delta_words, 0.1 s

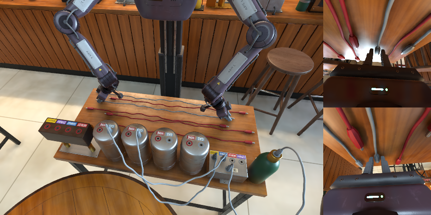R -411 839 756, -56 82 12, -21 1 -98, 21. L 346 839 601, 57 82 -6, 11 -1 99, 21. Base. Camera 859, -3 78 63, 100 3 0

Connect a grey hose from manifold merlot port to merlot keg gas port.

R down 4 tipaway 0 L down 4 tipaway 0 B500500500
